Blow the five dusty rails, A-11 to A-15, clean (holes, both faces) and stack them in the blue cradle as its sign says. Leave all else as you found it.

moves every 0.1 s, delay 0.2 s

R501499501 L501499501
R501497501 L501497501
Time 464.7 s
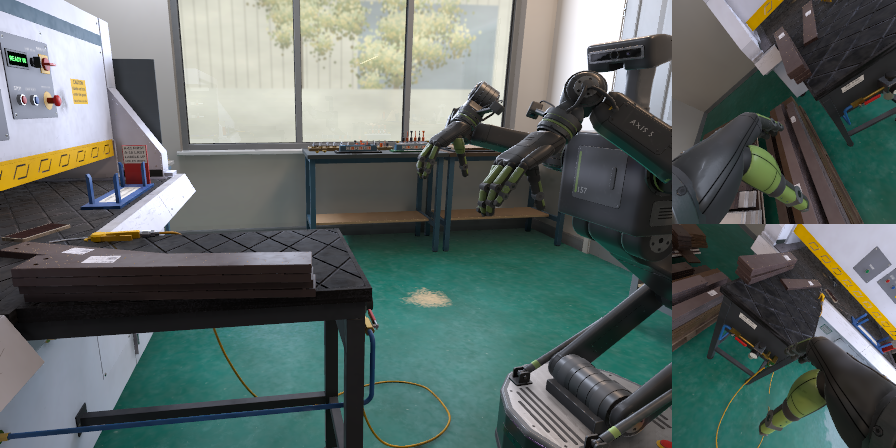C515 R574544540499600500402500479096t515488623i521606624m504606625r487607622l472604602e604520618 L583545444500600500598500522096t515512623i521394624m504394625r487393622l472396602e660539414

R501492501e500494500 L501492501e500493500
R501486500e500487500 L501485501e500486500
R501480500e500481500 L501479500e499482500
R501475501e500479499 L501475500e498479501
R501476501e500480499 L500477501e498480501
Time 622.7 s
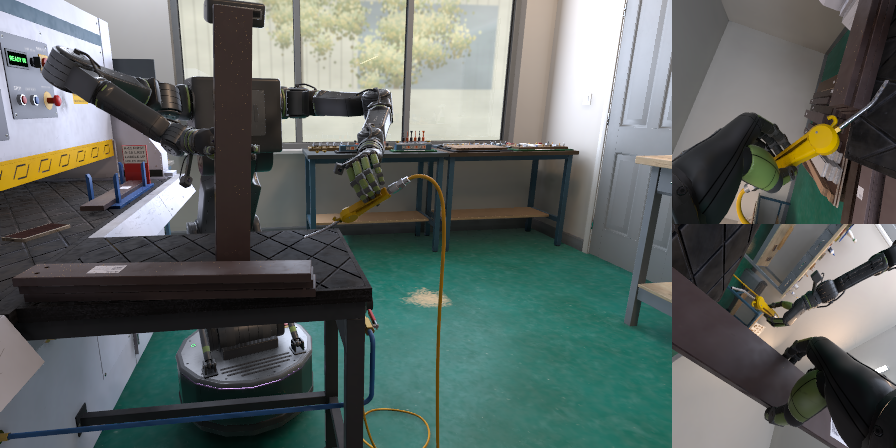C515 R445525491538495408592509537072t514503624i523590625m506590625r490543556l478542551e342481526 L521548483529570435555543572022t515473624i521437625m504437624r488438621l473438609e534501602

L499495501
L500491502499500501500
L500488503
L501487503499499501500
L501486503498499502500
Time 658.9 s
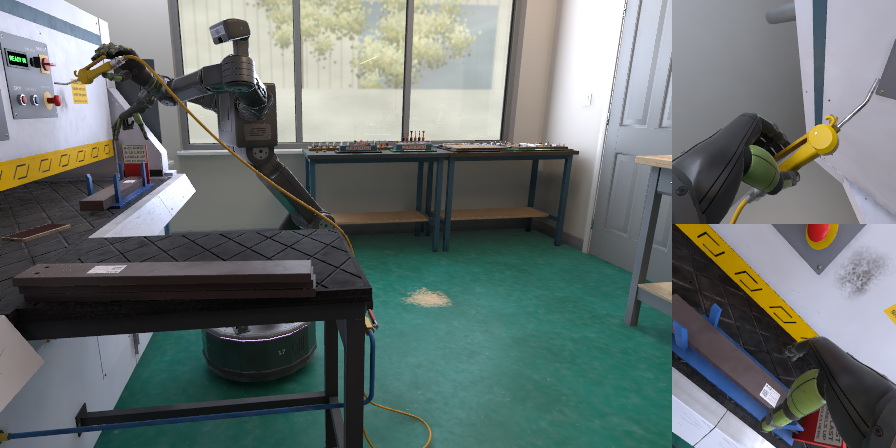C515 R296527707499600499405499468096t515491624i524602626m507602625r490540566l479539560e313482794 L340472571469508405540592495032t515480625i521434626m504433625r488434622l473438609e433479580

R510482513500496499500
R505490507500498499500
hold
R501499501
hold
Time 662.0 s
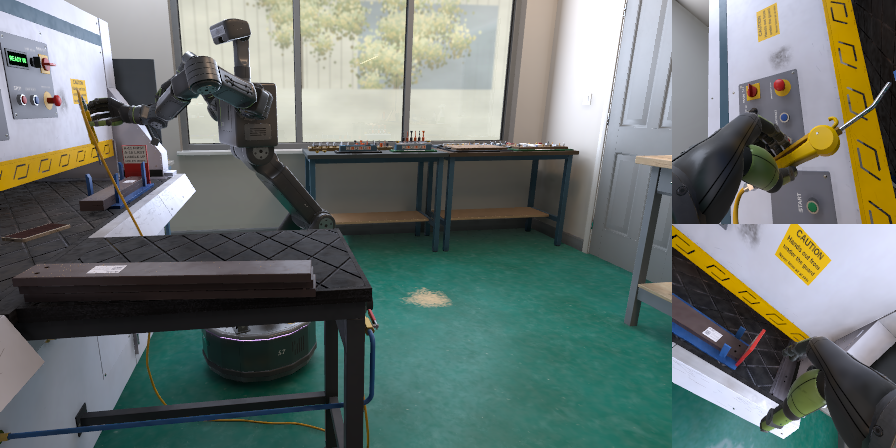C515 R312500774500600500401500485096t515491624i524602626m507602625r490540566l479539560e353506828 L299513621418520447556542429022t514474625i522437625m504437624r488438621l473439609e406481584

hold
L501499500
hold
R501499498
hold
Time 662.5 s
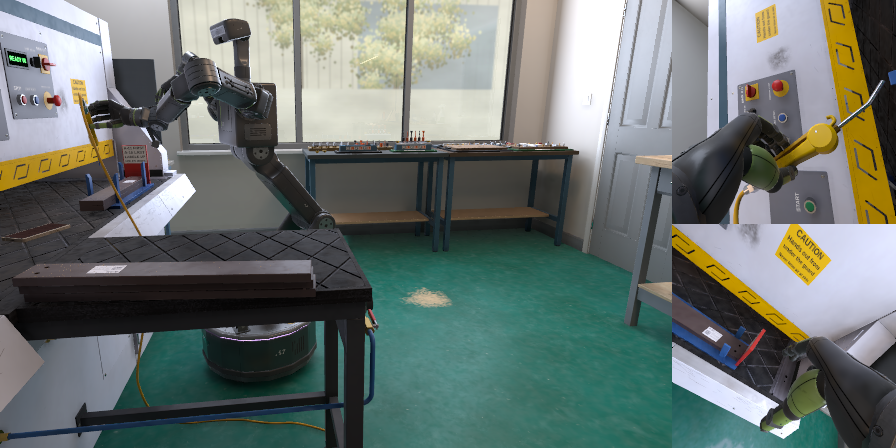C515 R312500774500600500401500485096t515491624i524602626m507602625r490540566l479539560e353506828 L299513621418520447556542429021t515473624i520436626m504437624r488439621l473439609e406482584

R502499498
hold
hold
hold
hold
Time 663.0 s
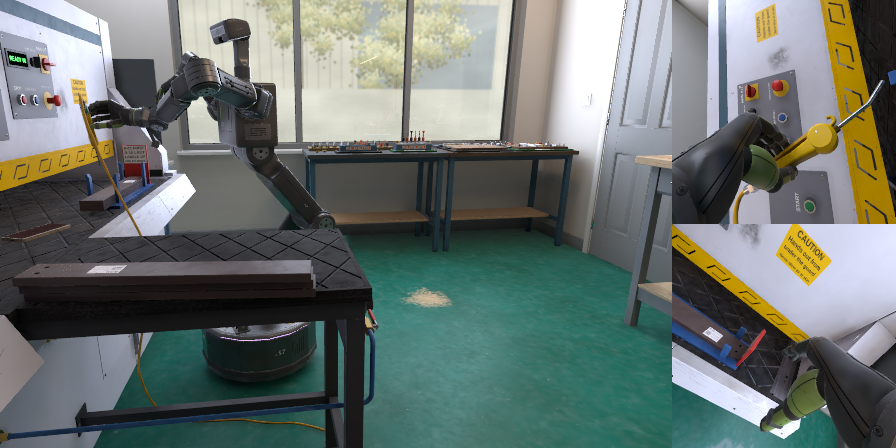C515 R313500774500600500401500485096t515491624i524602626m507602625r490540566l479539560e352506827 L299513621418520447556542429021t515473624i520436626m504437624r488439621l473439609e406482584

hold
hold
hold
hold
hold
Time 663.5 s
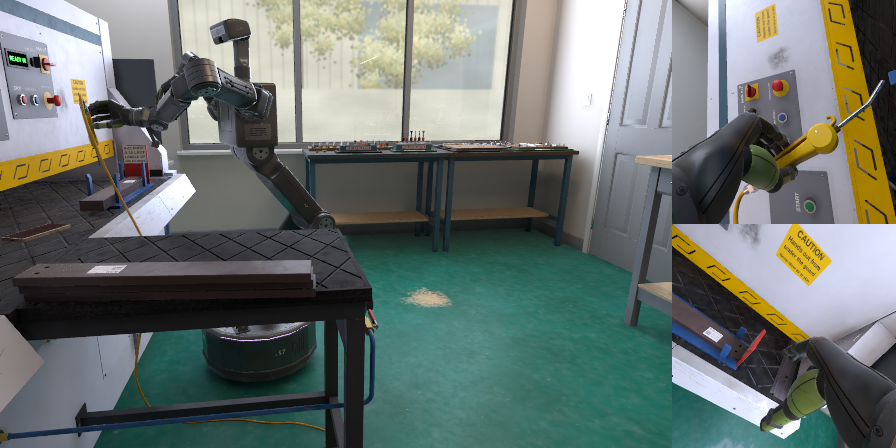C515 R313500774500600500401500485096t515491624i524602626m507602625r490540566l479539560e352506827 L299513621418520447556542429021t515473624i520436626m504437624r488439621l473439609e406482584

Lt505468488r501504499
hold
hold
hold
hold
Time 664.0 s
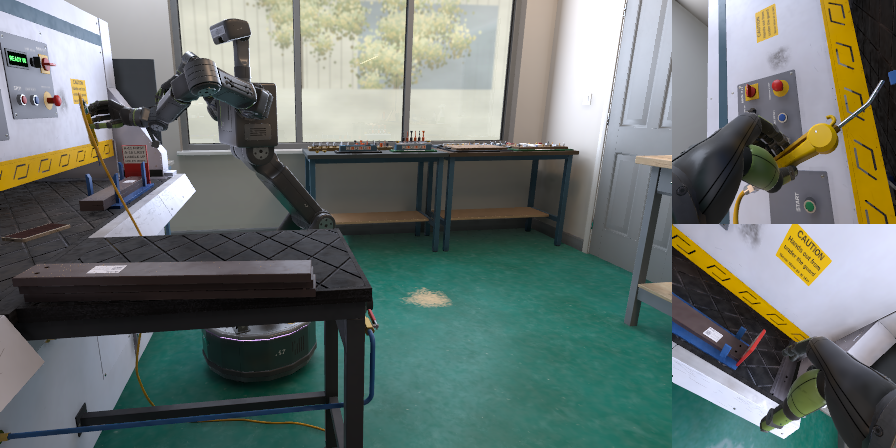C515 R313500774500600500401500485096t515491624i524602626m507602625r490540566l479539560e352506827 L299513621418520447556542429021t515473624i520436626m504437624r488439621l473439609e406482584

hold
hold
hold
hold
hold
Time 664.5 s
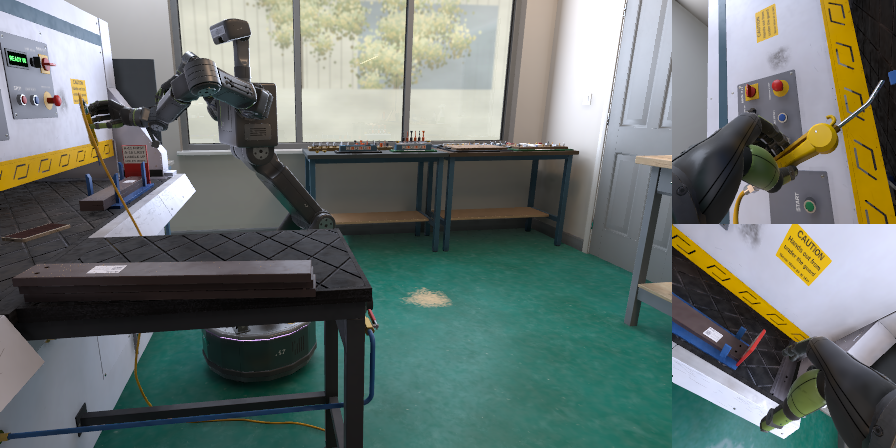C515 R313500774500600500401500485096t515491624i524602626m507602625r490540566l479539560e352506827 L299513621418520447556542429021t515473624i520436626m504437624r488439621l473439609e406482584

hold
hold
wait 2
L501499501
L501499502t504468488r500504498
L500499504
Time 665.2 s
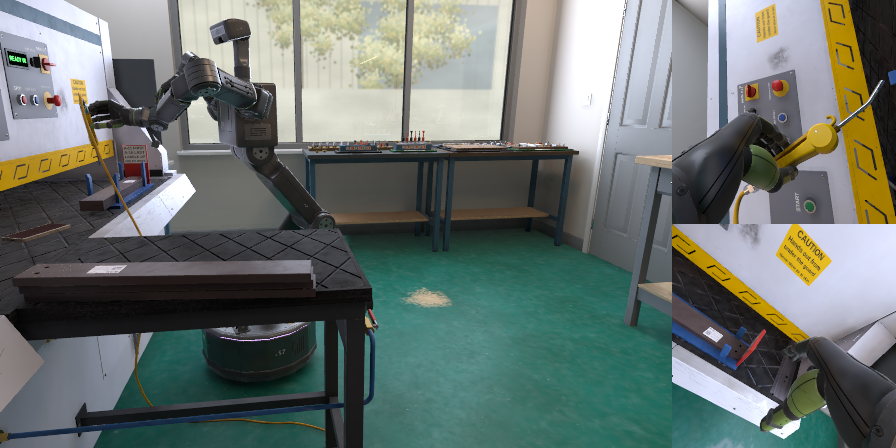C515 R313500774500600500401500485096t515491624i524602626m507602625r490540566l479539560e352506827 L299513621418520447556542429021t515473624i520436626m504437624r488439621l473439609e406482584

L500499506
L500499508
L499499509
L499498510
L500498510
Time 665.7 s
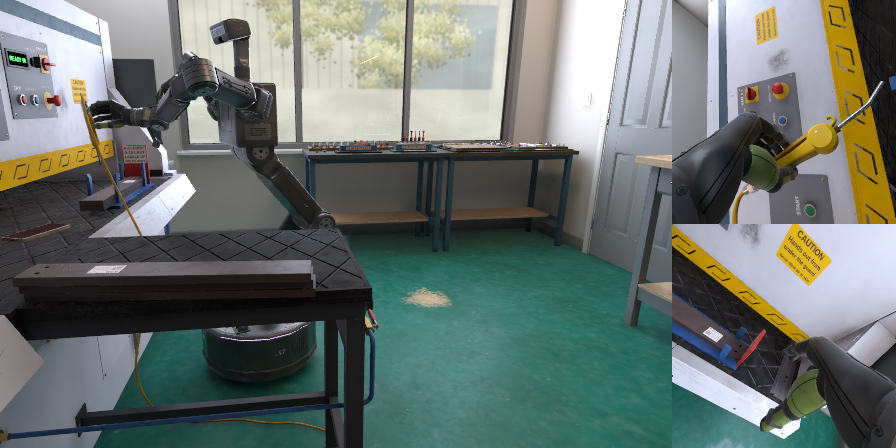C515 R313500774500600500401500485096t515491624i524602626m507602625r490540566l479539560e352506827 L298513625418520447556542429021t515473624i520436626m504437624r488439621l473439609e403481585

L500499510
L500499509
L499499510
L499499509e490496506
L500499509
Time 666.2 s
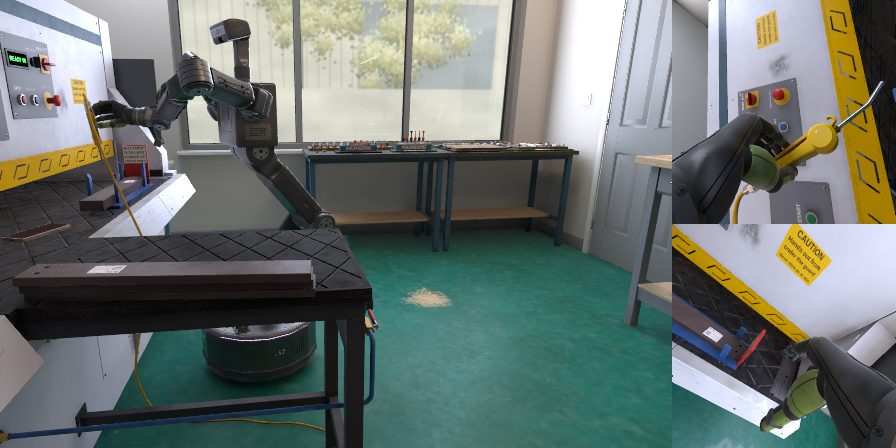C515 R313500774500600500401500485096t515491624i524602626m507602625r490540566l479539560e352506827 L298513630418520447556542429021t515473624i520436626m504437624r488439621l473439609e399481587

R501499500 L500499510
L500499510
L500499510
L500499509
L499499509
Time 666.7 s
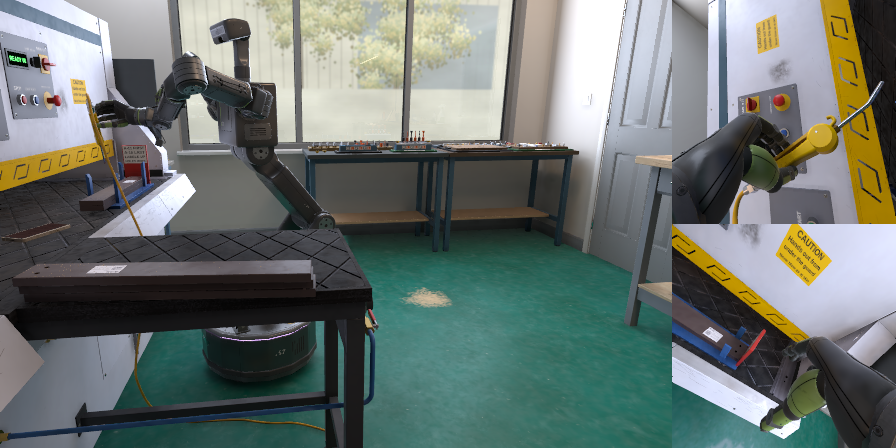C515 R312500774500600500401500485096t515491624i524602626m507602625r490540566l479539560e352506827 L297513635418520447556542429021t515473624i520436626m504437624r488439621l473439609e394480589

L499499510
L500499509
L500499509
L500498510
L500498510e490495509
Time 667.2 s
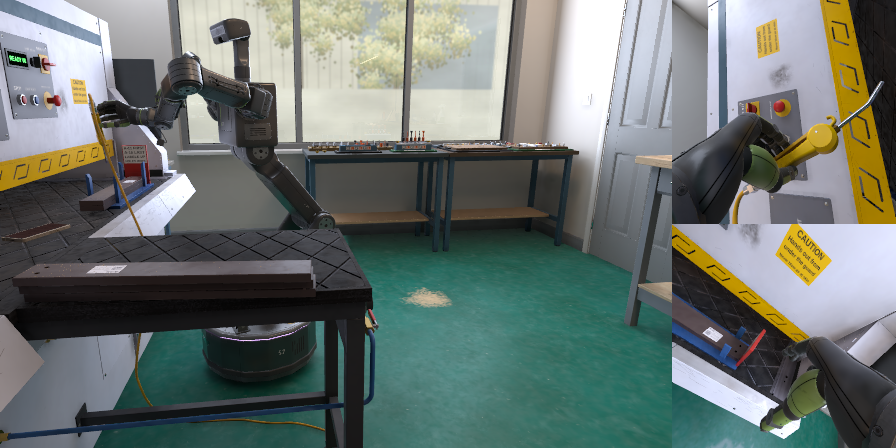C515 R312500774500600500401500485096t515491624i524602626m507602625r490540566l479539560e352506827 L296513641418520447556542429021t515473624i520436626m504437624r488439621l473439609e390480592

L500499510t503468488m500506498e490495509
L500499509499500500500e492500506
L500499508e493502505
L500499506
L500498504
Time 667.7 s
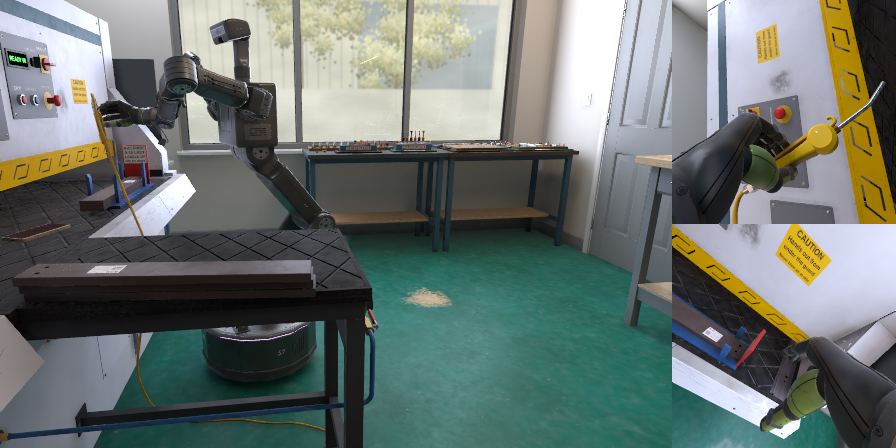C515 R312500774500600500401500485096t515491624i524602626m507602625r490540566l479539560e352506827 L295513646418520446557541429022t515473624i520436626m504437624r488439621l473439609e386479595

hold
L501499501
hold
hold
hold
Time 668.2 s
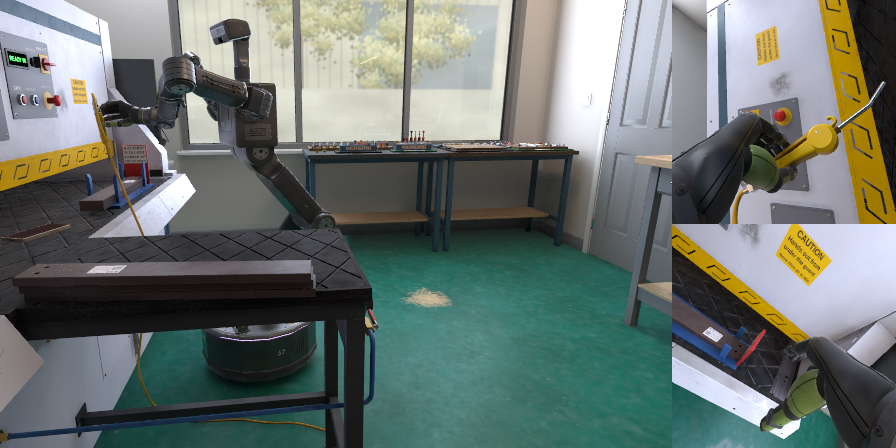C515 R312500774500600500401500485096t515491624i524602626m507602625r490540566l479539560e352506827 L295513647418520447556541429022t514473624i520436626m504437624r488439621l473439609e385479596

L501495500t503475491i500514495m500505498r500503499
L501490500t502480494i500512497m500503499r500502499
L501482500t502483495i500510497
L501476500t502485497i500508498m500502500e506485501
L501473500t502487497i500507498m500501500r501501500e507482502
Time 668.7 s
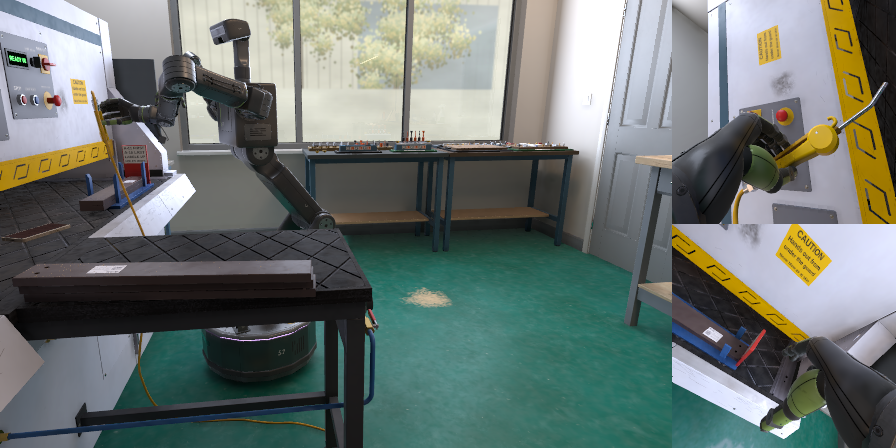C515 R312500774500600500401500485096t515491624i524602626m507602625r490540566l479539560e352506827 L295509647418520447557541429022t514474624i521436626m504437624r488438621l473439609e386477596

L501474500t502488497e507483502
L501481499t503487497i499505498r500501500e505488503
L501487499501500501500t503488497
Lt503488498i499505499
L501497500i500506499
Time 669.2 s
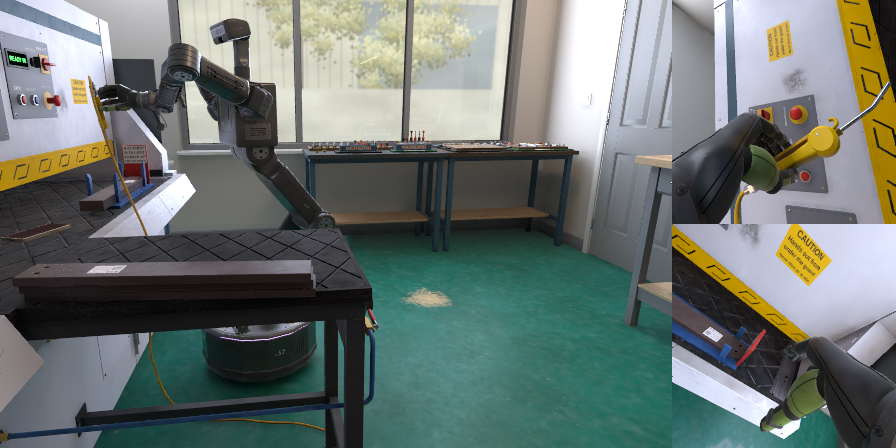C515 R313500774500600500401500485096t515491624i524602626m507602625r490540566l479539560e352506827 L295499647418520447556542429026t515477625i521435626m504436625r488437622l473439609e389470596

Lt501487498m500501500
Lt500487497
Lt499487497m500502499
hold
L502499498
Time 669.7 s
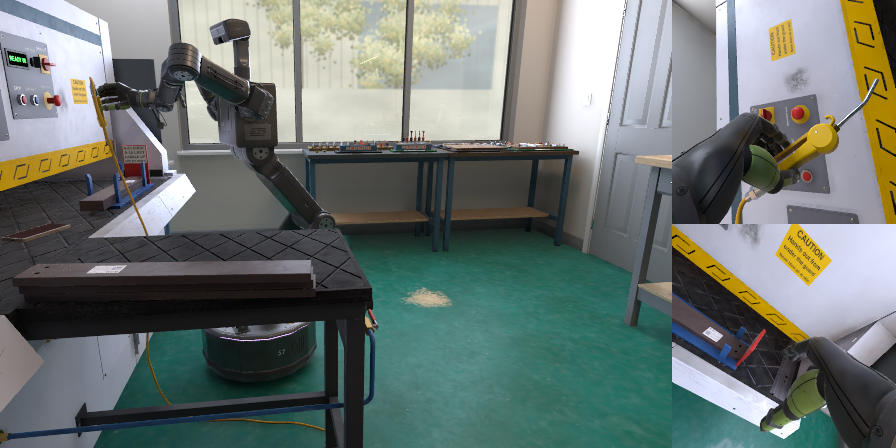C515 R312500774500600500401500485096t515491624i524602626m507602625r490540566l479539560e352506827 L295498647418520447556542429029t516478625i521434626m504435625r488437622l473439609e389470596

L502499497
hold
hold
hold
hold
